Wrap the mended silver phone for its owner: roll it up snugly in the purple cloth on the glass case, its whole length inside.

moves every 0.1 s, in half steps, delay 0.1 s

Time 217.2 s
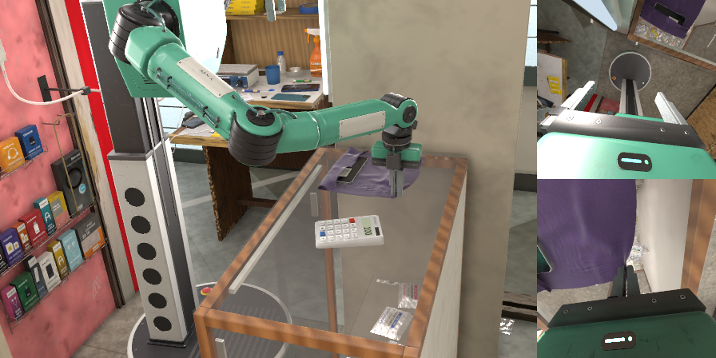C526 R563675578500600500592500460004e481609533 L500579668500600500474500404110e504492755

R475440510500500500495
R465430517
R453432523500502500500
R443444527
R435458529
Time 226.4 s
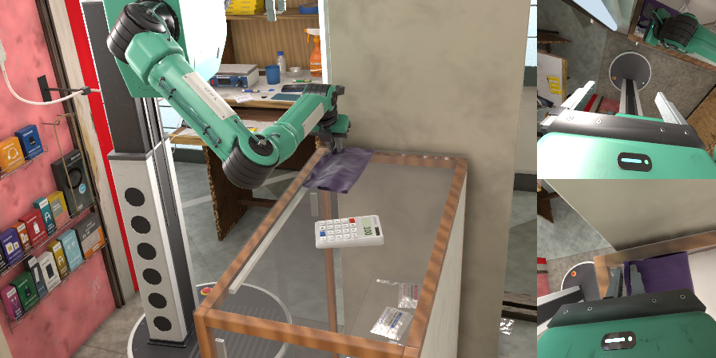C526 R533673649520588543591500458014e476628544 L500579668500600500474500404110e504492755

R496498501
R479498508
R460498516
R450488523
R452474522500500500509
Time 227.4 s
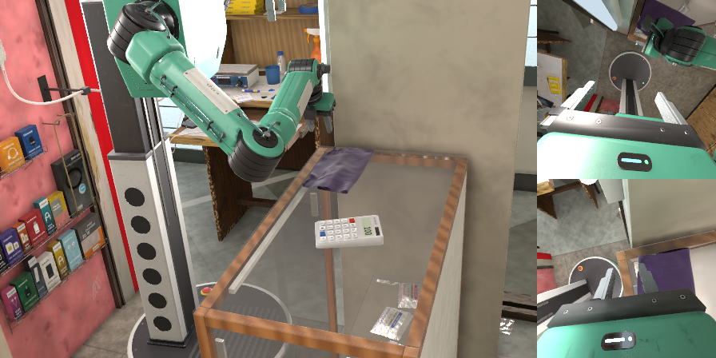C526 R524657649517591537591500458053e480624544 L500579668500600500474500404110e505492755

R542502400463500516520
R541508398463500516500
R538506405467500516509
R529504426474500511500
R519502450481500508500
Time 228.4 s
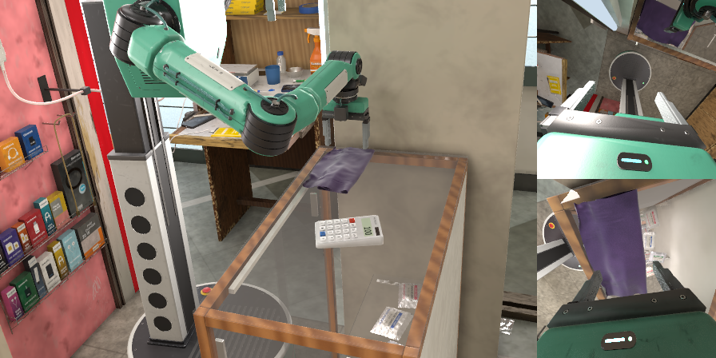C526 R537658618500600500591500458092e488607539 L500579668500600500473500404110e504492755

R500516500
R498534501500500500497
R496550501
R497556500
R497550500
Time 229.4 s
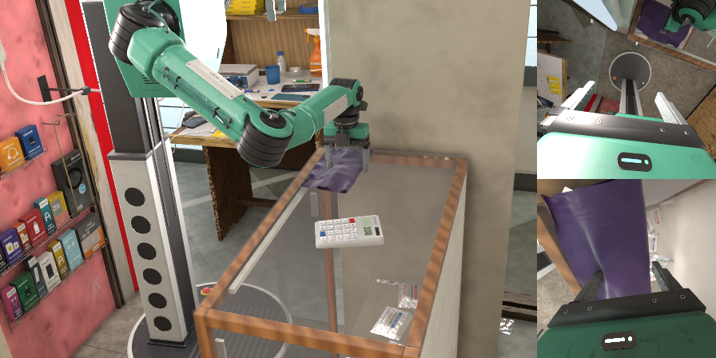C526 R538675618500600500591500458089e485614541 L500579668500600500474500404110e504492755

hold
R497502500499500498482
hold
R499502498
hold
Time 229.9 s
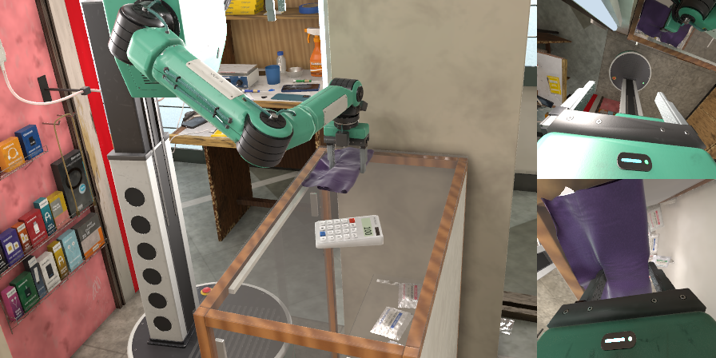C526 R538676619499600500591501458075e485614541 L500579668500600500474500404110e505492755

hold
R499502498499500498495
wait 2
R500490497496500491500
R503476498491500484500
R503456498488500476500
R505444497487500470500
R507446495484500467500
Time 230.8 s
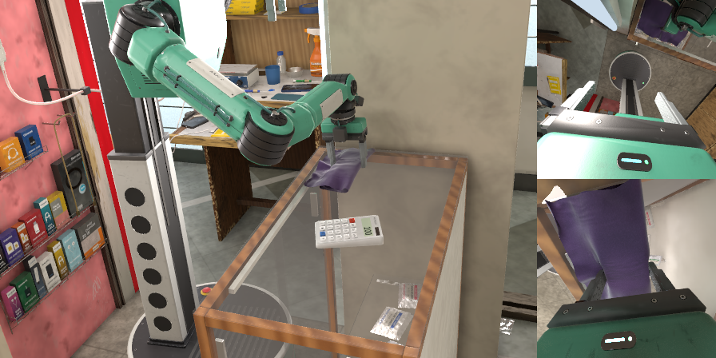C526 R538671618510599495590488458075e486612540 L500579668500600500474500404110e504492755

R508454497484500467500
R509462499484500467500
R508466497484500467500
R505470497485500464500
R503472498486500466500e516478506
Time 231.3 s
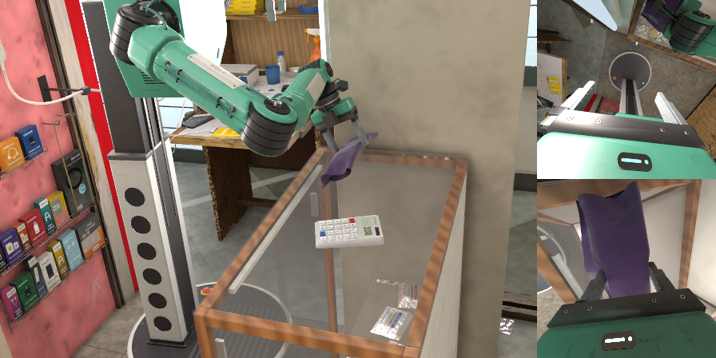C526 R541660617540589481581455462075e488608540 L500579668500600500474500404110e504492755

R492484503487500475500e525468507
R480496509491500484500e526468513
R464512515496500491500e527468518
R457522518499500498500e527470520
R459526519504500509500e521474517
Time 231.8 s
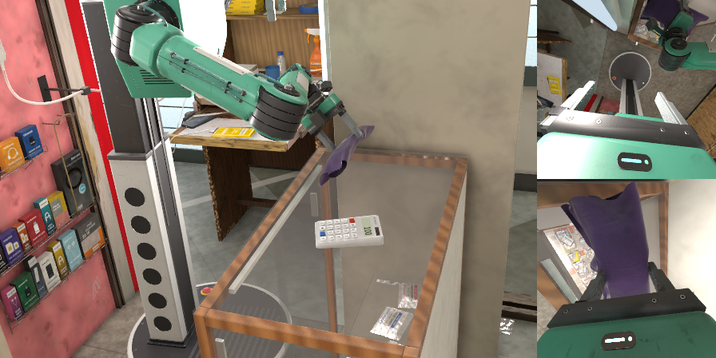C526 R538658618558576473569436468075e494600542 L500579668500600500473500404110e504492755

R468526513507500517500e513478508
R474530508511500526500e501488494
R477532509515500531500
R483528507516500533500
R488522504516500533500
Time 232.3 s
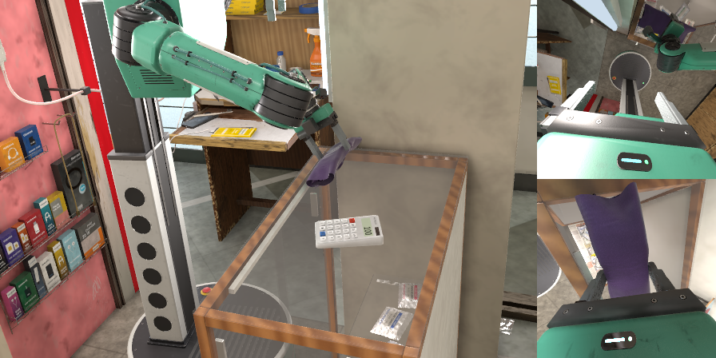C526 R530666622543588479580452463075e496597543 L500579668500600500473500404110e504492755

R490520502517500535500
R491520504517500535500
R492520503515500531500
R494518502513500530500
R494514502512500524500
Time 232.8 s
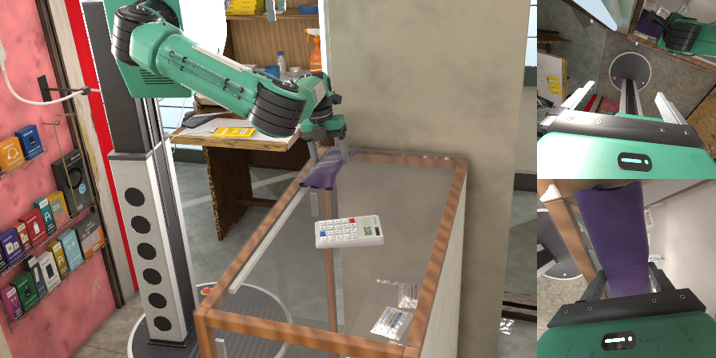C526 R527673623513599494590486458075e493599540 L500579668500600500474500404110e504492755

R496512501508500514500
R496506501502500506500
R497498500
R497496500500500500500
hold
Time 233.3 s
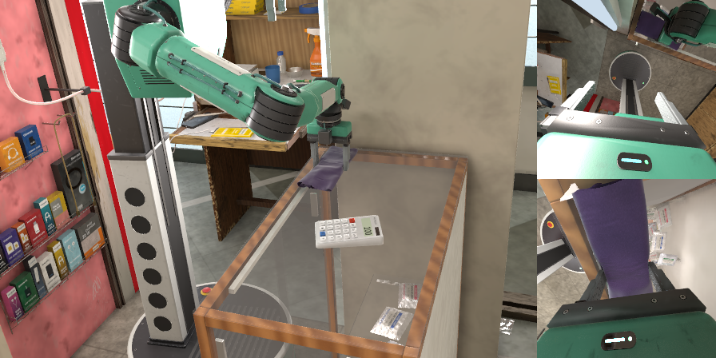C526 R527675623500600500591500458075e492601539 L500579668500600500474500404110e504492755

hold
R498498501500500500513
hold
hold
hold
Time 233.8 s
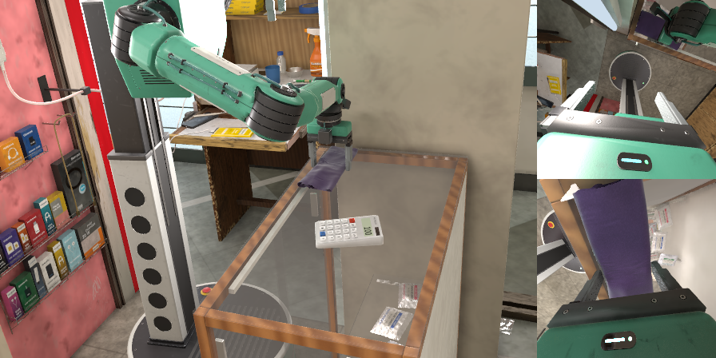C526 R527675624500600500591500458088e492601539 L500579668500600500474500404110e504492755

R497496500
R497480500
R498458497499500498504
R496432491
R489416481
R484414470
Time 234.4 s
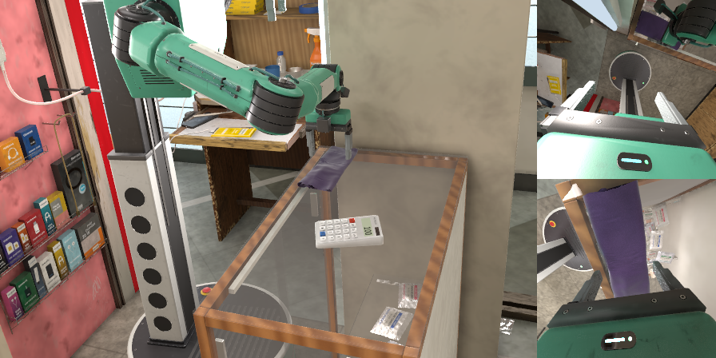C526 R526664622500600499591499458092e492596537 L500579668500600500474500404110e504492755

R482422464
R483442468
R487460478
R493480490
R497494500
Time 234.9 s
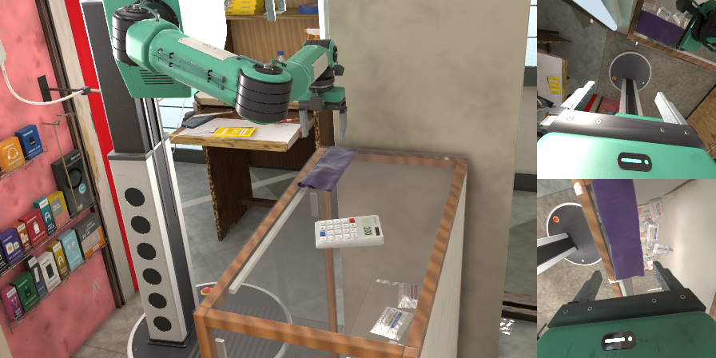C526 R523648614500600500591499458092e488586529 L500579667500600500474500404110e504492755

hold
hold
R497498500
hold
hold
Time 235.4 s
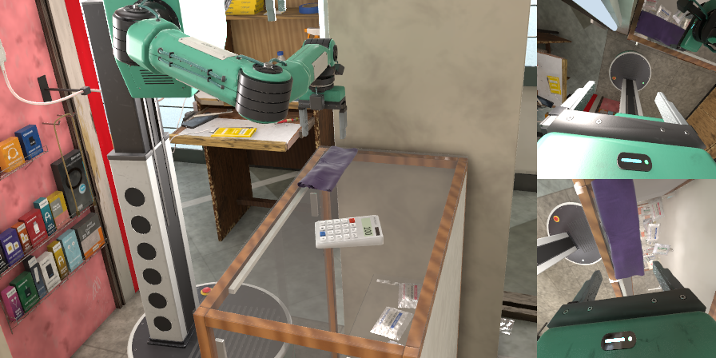C526 R523648614500600499591500458092e488586529 L500579668500600500474500404110e504492755

hold
hold
hold
hold
hold
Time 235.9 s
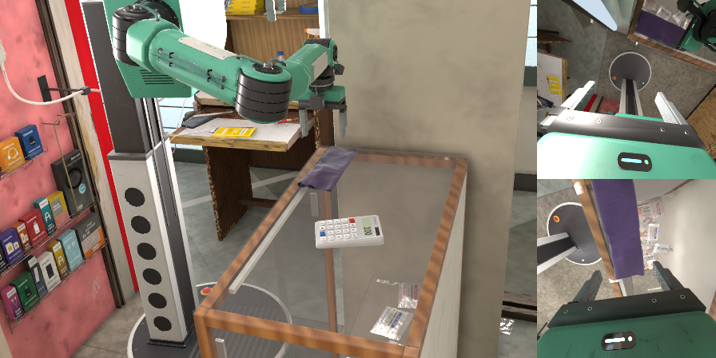C526 R523648614500600499591500458092e487586529 L500579668500600500473500404110e504492755

done
